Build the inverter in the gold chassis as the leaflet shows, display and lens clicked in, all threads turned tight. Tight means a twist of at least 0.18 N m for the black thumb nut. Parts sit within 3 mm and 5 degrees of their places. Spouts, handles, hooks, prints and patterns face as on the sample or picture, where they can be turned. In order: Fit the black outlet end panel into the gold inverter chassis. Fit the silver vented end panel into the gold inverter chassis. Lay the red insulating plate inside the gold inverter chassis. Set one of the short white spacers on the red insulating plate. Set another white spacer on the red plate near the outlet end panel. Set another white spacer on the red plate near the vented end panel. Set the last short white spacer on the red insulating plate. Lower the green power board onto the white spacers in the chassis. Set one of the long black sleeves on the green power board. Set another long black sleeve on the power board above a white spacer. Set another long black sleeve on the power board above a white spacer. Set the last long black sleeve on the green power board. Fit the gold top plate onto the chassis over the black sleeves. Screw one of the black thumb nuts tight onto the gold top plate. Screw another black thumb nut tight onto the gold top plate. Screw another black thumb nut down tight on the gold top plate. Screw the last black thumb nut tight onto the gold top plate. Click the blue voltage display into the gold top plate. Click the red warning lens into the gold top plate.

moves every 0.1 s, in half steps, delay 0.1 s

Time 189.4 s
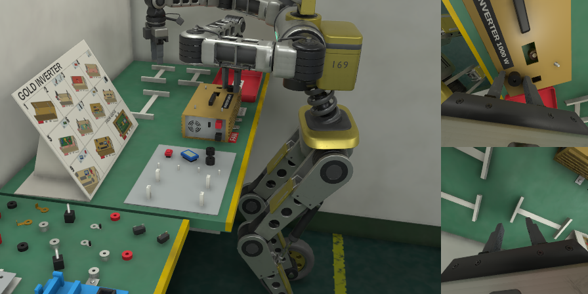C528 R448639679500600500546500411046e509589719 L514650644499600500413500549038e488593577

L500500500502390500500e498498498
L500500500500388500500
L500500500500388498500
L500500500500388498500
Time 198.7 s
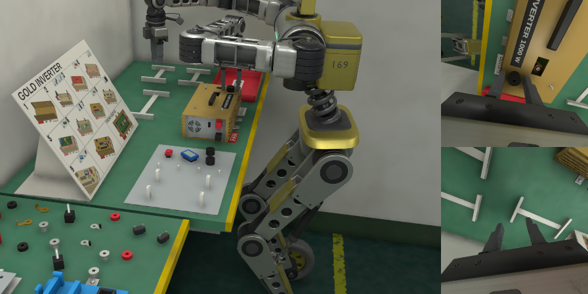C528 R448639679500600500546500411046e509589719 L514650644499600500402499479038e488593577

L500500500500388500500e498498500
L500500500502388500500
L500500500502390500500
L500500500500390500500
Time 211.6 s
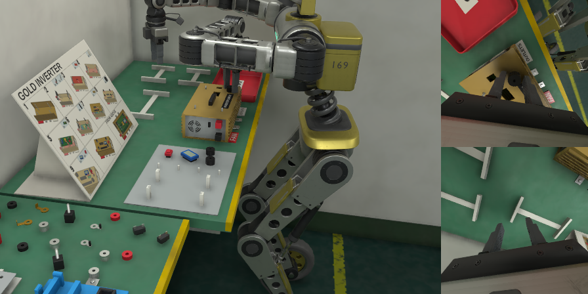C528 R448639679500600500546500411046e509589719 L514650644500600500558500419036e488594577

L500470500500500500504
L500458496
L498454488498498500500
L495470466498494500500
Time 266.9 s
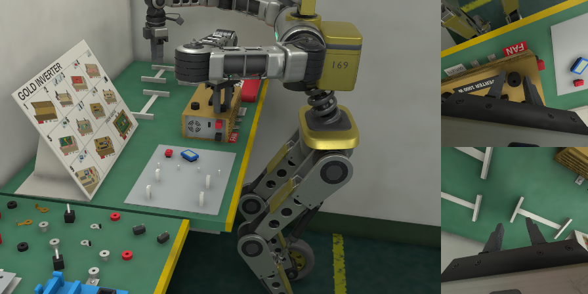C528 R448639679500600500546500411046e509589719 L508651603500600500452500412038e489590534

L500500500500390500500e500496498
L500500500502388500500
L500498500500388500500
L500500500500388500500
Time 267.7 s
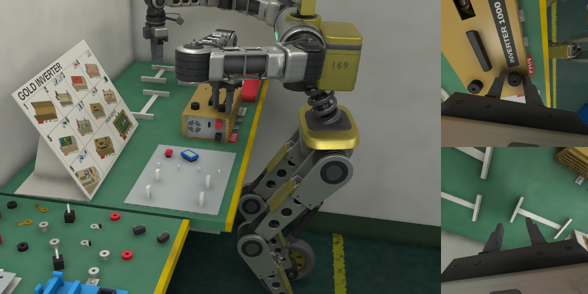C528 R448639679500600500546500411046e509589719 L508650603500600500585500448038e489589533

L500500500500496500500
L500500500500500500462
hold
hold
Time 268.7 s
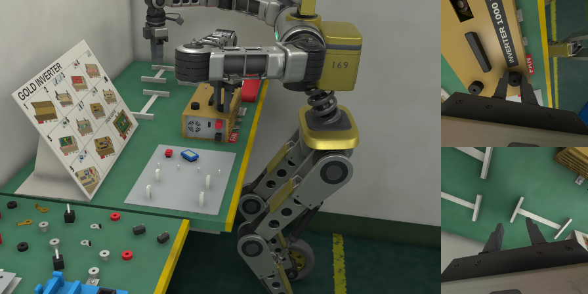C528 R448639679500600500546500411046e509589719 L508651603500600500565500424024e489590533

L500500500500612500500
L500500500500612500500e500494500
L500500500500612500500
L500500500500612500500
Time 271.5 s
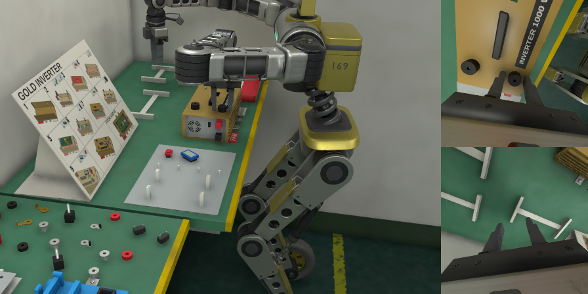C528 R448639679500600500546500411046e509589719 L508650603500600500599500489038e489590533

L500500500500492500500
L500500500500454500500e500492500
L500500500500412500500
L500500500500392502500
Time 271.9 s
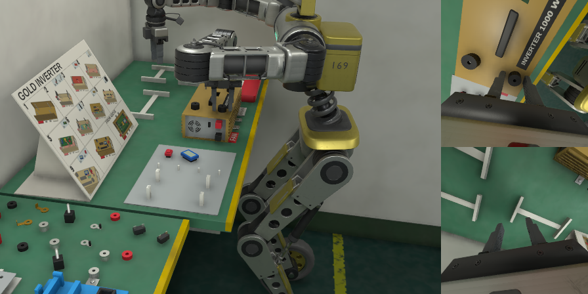C528 R448639679500600500546500411046e509589719 L508650603500600500594500533038e489589533

L500502500500388500500
L500500500500388500500
L500500500500388500500
L500500500500390500500e500494498
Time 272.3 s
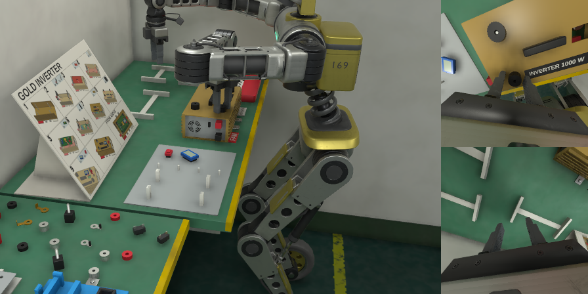C528 R448639679500600500546500411046e509589719 L508651603500600500539500592038e489590533

L500500500500390500500
L500500500500388500500
L500500500500388500500
L500500500500388500500
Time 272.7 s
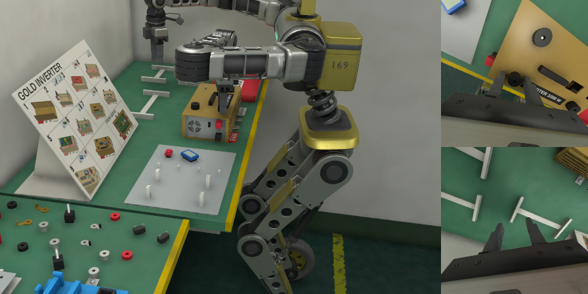C528 R448639679500600500546500411046e509589719 L508650603500600500458500591038e489590533

L500500500500388500500
L500500500500388500500e500494500
L500500500500390500500
L500500500500390500500
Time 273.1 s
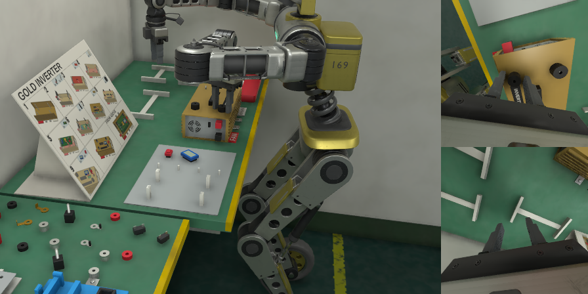C528 R448639679500600500546500411046e509589719 L508650603500600500408500539038e489589533

L500500500500388500500
L500500500500388500500
L500500500500388500500e500496500
L500500500500388500500
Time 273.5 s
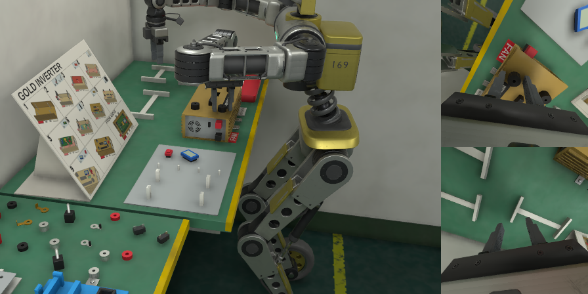C528 R448639679500600500546500411046e509589719 L508651603500600500409500458038e489590533

L500500500500388500500
L500500500500390500500
L500500500500390500500
L500500500500388500500e500496500
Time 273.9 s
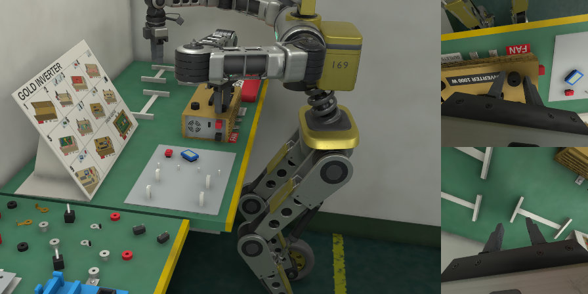C528 R448639679500600500546500411046e509589719 L508651603500600500470500405038e489590533

L500500500500388500500
L500500500500388500500
L500500500502388500500
L500500500502388500500
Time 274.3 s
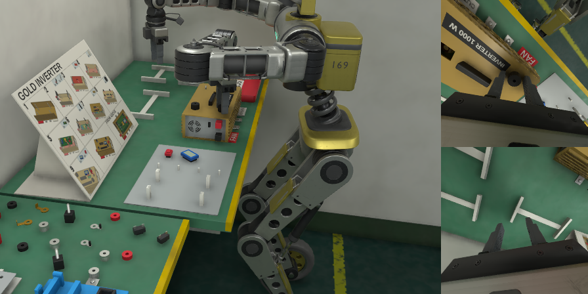C528 R448639679500600500546500411046e509589719 L508651603500600500551500414038e489590533

L500500500500396500500e500492500
L500500500500436500500
L500500500500478500500
hold
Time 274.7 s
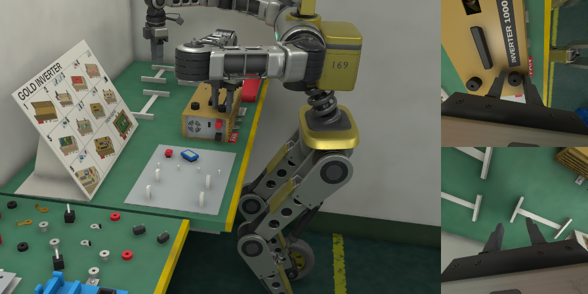C528 R448639679500600500546500411046e509589719 L508651603500600500586500449038e489589533

L500500500500500500462
hold
hold
hold
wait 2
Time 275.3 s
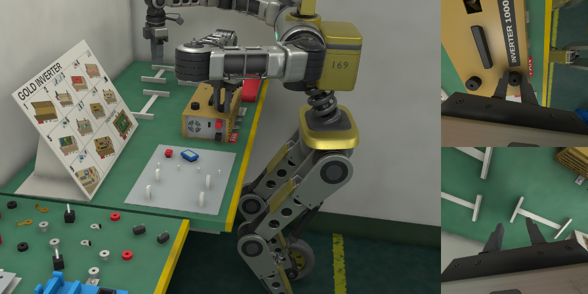C528 R448639679500600500546500411046e509589719 L508651603500600500586500449024e489589533

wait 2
L500500500500546500500
L500500500500592500500
L500500500500610500500
L500500500500612500500
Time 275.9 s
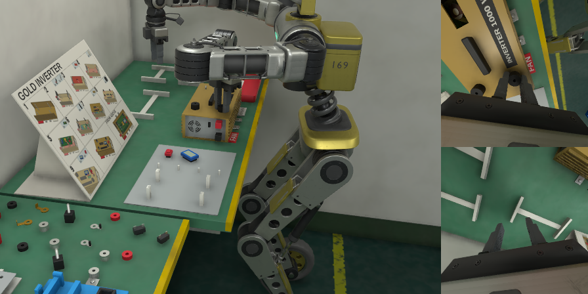C528 R448639679500600500546500411046e509589719 L507651603500600500547500412024e489590533

L500500500500612500500
L500500500500612500500
L502500500500612500500e500494502
L502500498500612500500
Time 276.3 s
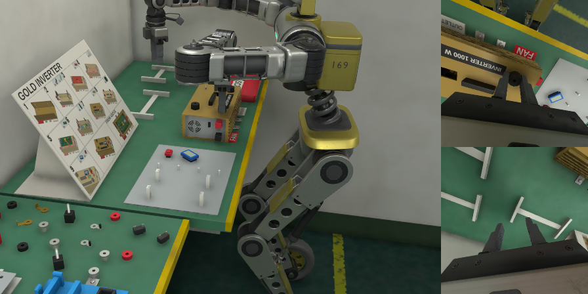C528 R448639679500600500546500411046e509589719 L507651603500600500476500403024e489590533

L502500498500612500500
L500500498500612500500
L500500498500612500500
L500500498500610500500e500494498
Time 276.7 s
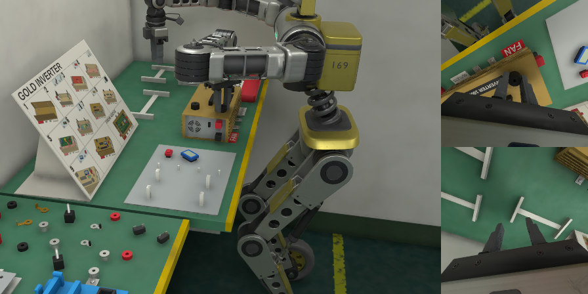C528 R448639679500600500545500411046e509589719 L508651603500600500412500453024e489590533

L500500498500610500500
L500500498500612500500
L500498498500612500500
L500498498500612500500
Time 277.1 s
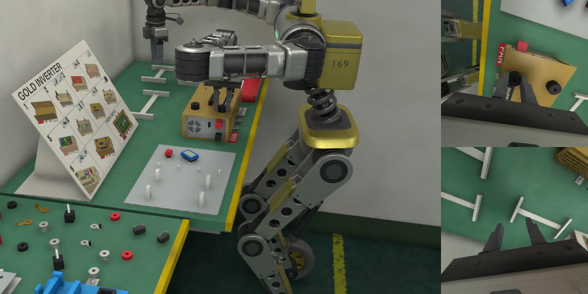C528 R448639679500600499546500411046e509589719 L508651603500600500406500534024e489590534

L498498498500612500500
L498498498500612500500
L498498498500612500500
L498498498500610500500e502492498
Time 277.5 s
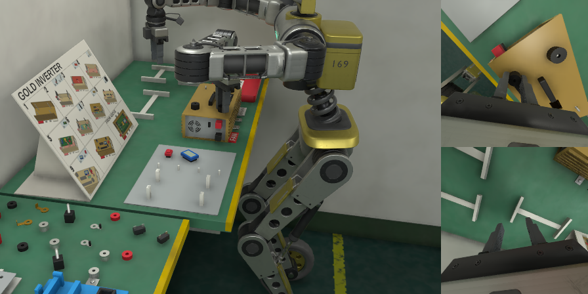C528 R448639679500600500546500411046e509589719 L508651603500600500462500593024e489590534

L498498498500610500500
L498498498500612500500
L498498500500612500500
L498498500500612500500e500494502
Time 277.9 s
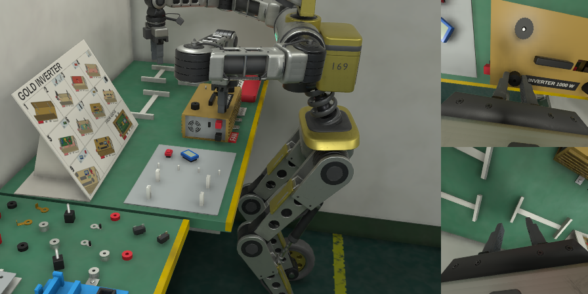C528 R448639679500600500545500411046e509590719 L508651603500600500543500590024e489590533

L498498500500612500500
L498498500500612500500
L498498500500610500500
L498498500500604500515
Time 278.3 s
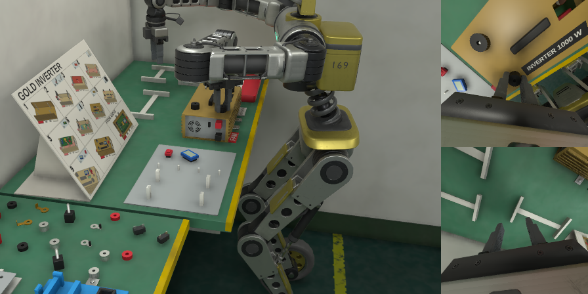C528 R448639679500600500546500411046e509589719 L508651603500600500596500528024e489590533

L500498500500566502500
hold
L500500500500504500500
L500500500500494498500
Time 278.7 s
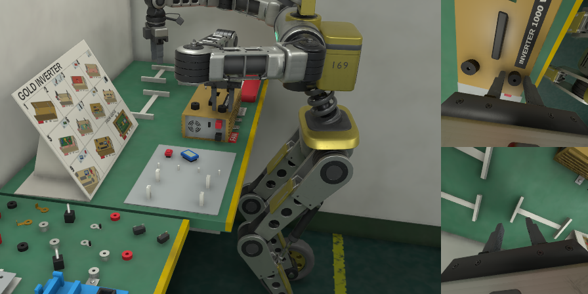C528 R448639679500600500546500411046e509589719 L508650603499600500599501489039e489590533

L500500500500466500500
L500500500500436500500e500494502
L500500500500422500500
L500500500500420500500
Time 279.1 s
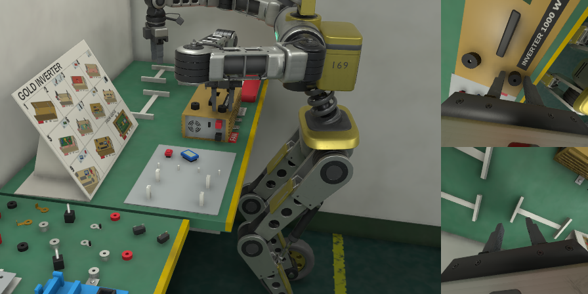C528 R448639679500600500546500411046e509589719 L508650603500600500598500521039e489589533

L500502500500420500500
L500500500500424500500
L500500500500452500500
hold
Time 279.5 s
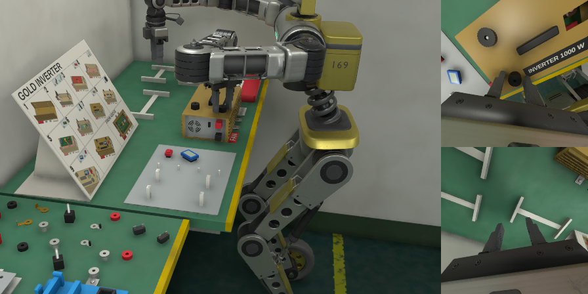C528 R448639679500600500546500411046e509589719 L508651603500600500570500571039e489590533

hold
L500500500500500500461
hold
hold
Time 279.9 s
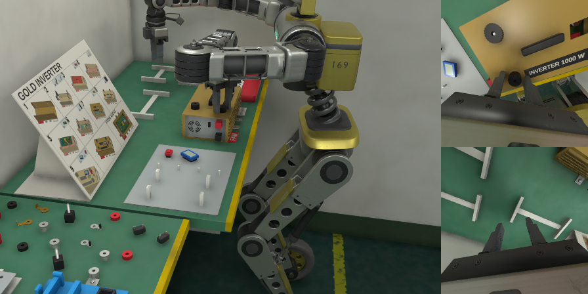C528 R448639679500600500546500411046e509589719 L508651603500600500569500572024e489590533

hold
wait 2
L500500498500530500500
L500500498500558500500
L500500498500568500500e502492502
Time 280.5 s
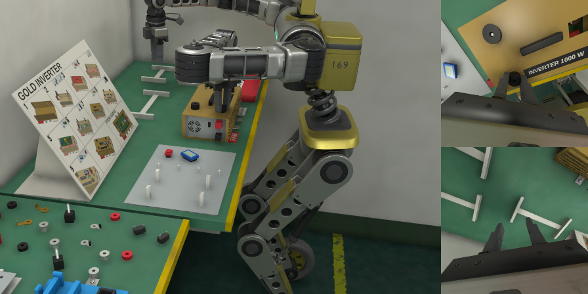C528 R448639679500600500546500411046e509589719 L508651603500600500579500562023e489590533

L500500500500564500500
L500500498500542500500
hold
hold
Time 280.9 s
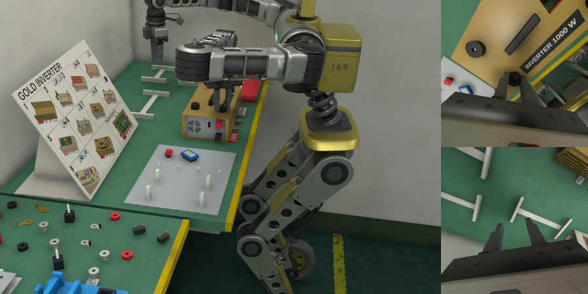C528 R448639679500600500546500411046e509590719 L508651603500600500595500531023e489589533

hold
R490504490500500502500 L500500498500504500513
R475510479498500506500
R455518462494502510500 L500500500500504500500
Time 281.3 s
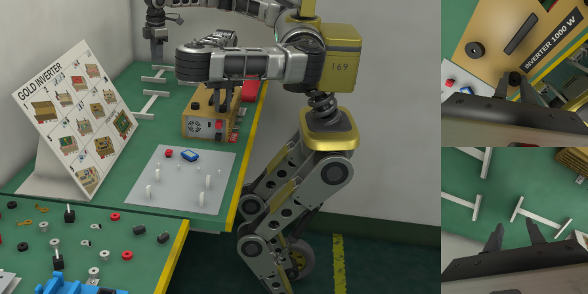C528 R447640678499600499546500411046e507590717 L508651603500600500595500530036e489589533

R434524446491502516500 L500496502
R422528435491500518500 L500484500
R413530429491500520500 L500468498500500500514
R411532425489500522500 L498456494500498500500
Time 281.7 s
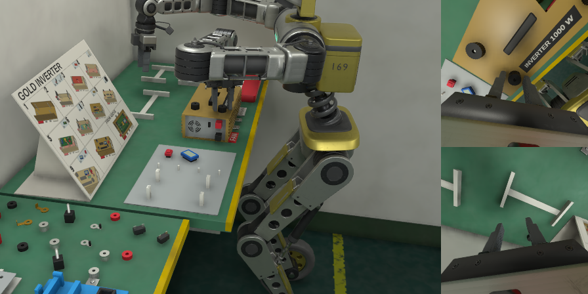C528 R432645666488599493545499411046e499594706 L508648603500600500596500529049e489587533

R411532425489500524500e468520433 L494452488500494500500
R413530429489500522500e467518425 L485464467500484500500
R420532435491500520500 L472480441500474500500
R438540448493500516500 L459486415500462500500
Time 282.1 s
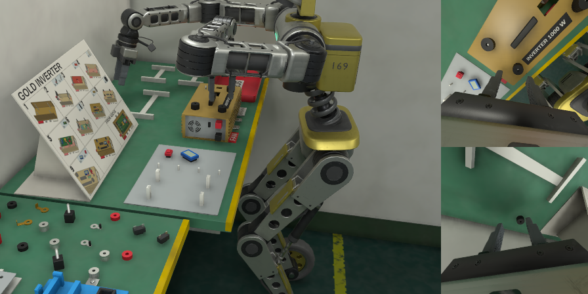C528 R413652650472595485545499411046e492599689 L505640597499600500593500537050e494584524

R461546465494500512500 L452486400500454500500
R479544485 L450488392500452500500e579504399
R492536494 L448490390498452498500e581502411
R498520500500500502500 L448488392498452500500
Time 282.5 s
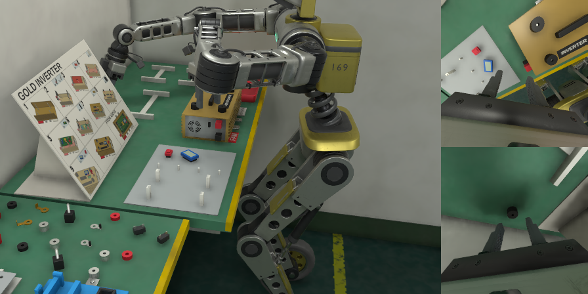C528 R406661644466592482545499411046e491604682 L495637575500600501575500566050e510585502

R500508500 L450490398498454500500
R500502500 L459496415500462500500
L470504439500472500500
L483516465498484500500
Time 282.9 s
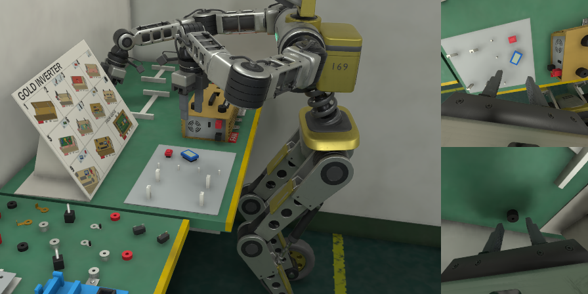C528 R406663644465592482545500411046e491605682 L485635555500600501551499586050e522588493

L491524484498492500500
L498518496
L500508500
hold
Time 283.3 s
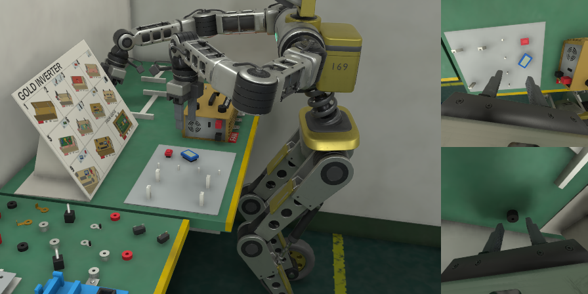C528 R406663644465592482545500411046e491605682 L484639552500600500546500589050e523589492

hold
hold
R498512502
R498526502
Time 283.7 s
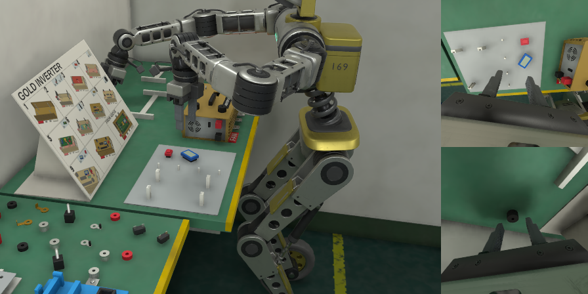C528 R406664644465592482545500411046e491605682 L484639552500600500546500589050e523589492

R500532500
R500528500
R500516500
hold
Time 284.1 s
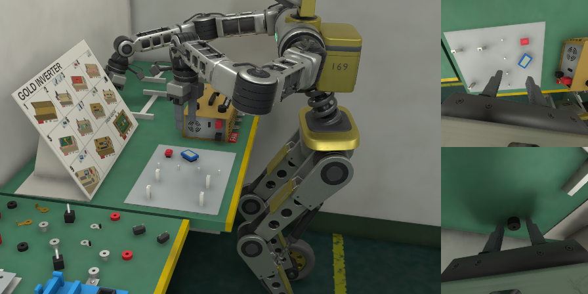C528 R406670644465592482545500411046e491608680 L483639552500600500546500589050e523589492

hold
R500500502500500500460
R500500502500500500460
R500500500500500500474
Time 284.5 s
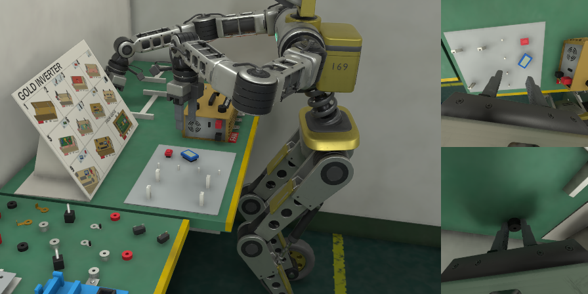C528 R406670644465592482545500411025e491608680 L483639552500600500546500589050e523589492

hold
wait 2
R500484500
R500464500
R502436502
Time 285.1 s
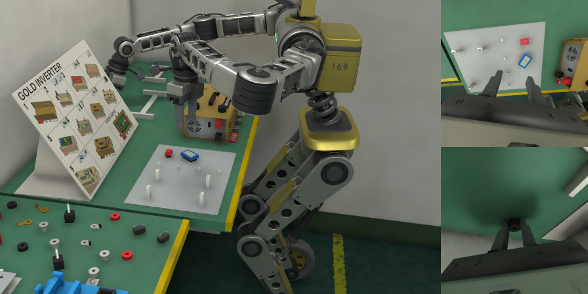C528 R406667644465592482545500411024e491607681 L483639552500600500546500589050e523589492

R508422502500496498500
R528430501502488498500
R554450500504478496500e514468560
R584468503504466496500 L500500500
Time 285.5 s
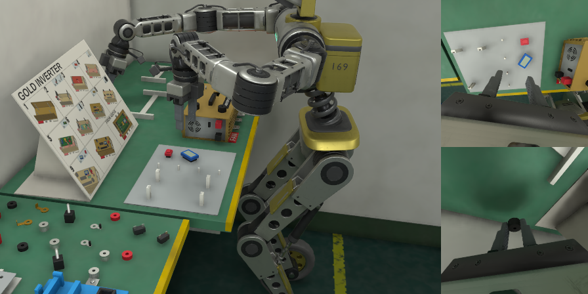C528 R412652644468593481553501415025e492599690 L483639552500600500546500589050e523589492

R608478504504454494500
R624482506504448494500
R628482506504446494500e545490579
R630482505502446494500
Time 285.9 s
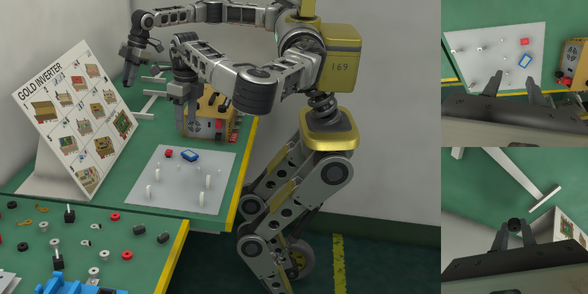C528 R434648645477594475576501435025e501597709 L483639552500600500546500589050e523589492

R628480504500446496500
R628480504498446496500
R628482504496446496500
R628482504494446498500e554494552
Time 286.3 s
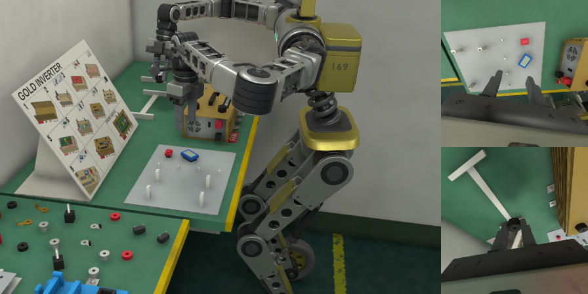C528 R461643646490594468595500470024e512597722 L483639552500600500546500589050e523589492

R626480506492446498500
R614480504492452500500
R594488503492460500500
R564504502494474500500
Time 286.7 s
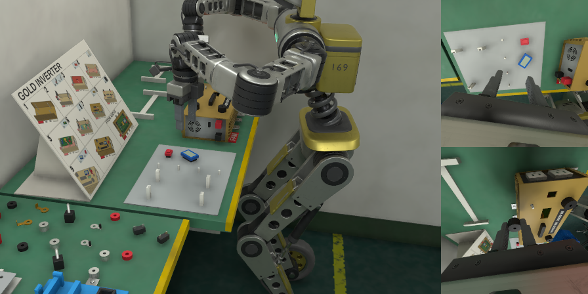C528 R487639647502593462600500506024e523597731 L483639552500600500546500589050e523590492

R534518501496486498500
R514530500
R502534500500498500500
R500524498
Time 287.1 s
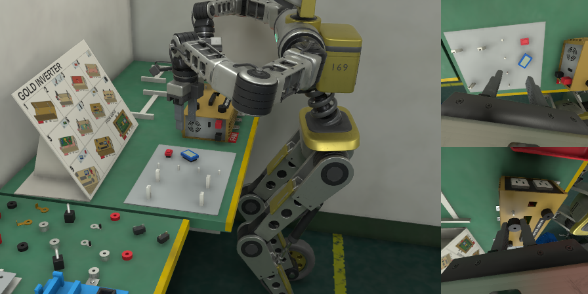C528 R494643648507592461599500516024e525599732 L483639552500600500546500589050e523590492

R500510500
R500502500
hold
hold
R500504498
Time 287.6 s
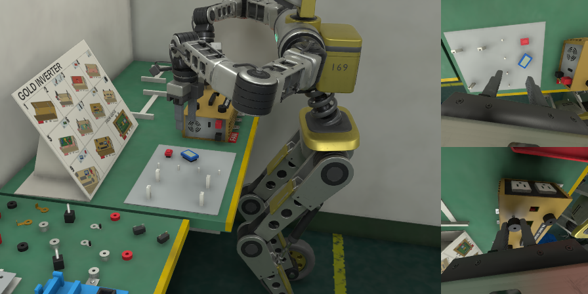C528 R493646648506592461599500516024e525600732 L483639552500600500546500589050e523590492

R500510498502500500500
R500516500
R500518500
R500512500
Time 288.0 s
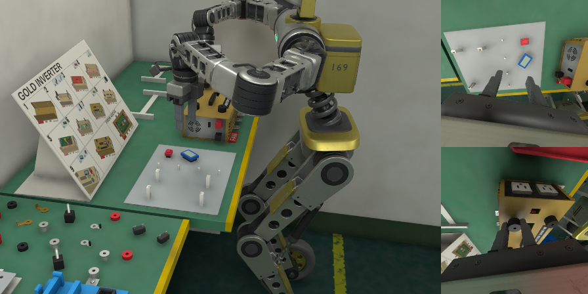C528 R493649647506592462599500516024e525601732 L483639552500600500546500589050e523590492

hold
hold
R500502500500500500513
hold
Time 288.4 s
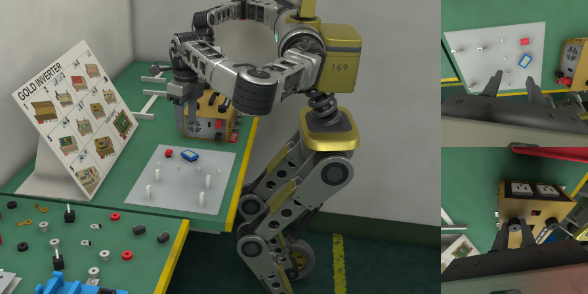C528 R494649647507592462599500516038e525601732 L483639552500600500546500589050e523590492

hold
hold
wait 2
R500500500500492504500
R500500500502476510500
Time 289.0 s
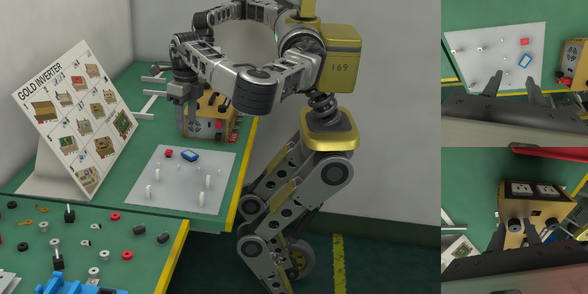C528 R494649647506592462598501518037e525601732 L483639552500600500546500589050e523590492

R500500500505458516500e490490496
R498500500505444522500
R500502500507436526500
R500502500509434526500
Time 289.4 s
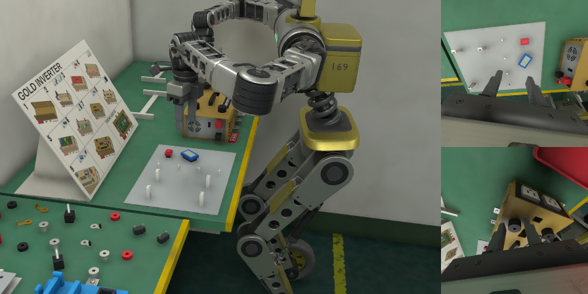C528 R494650647505595469579515560037e522600730 L483639552500600500546500589050e523590492

R500500500509432524500
R500500500507432522500
R500500500507432520500
R500500500509430518500
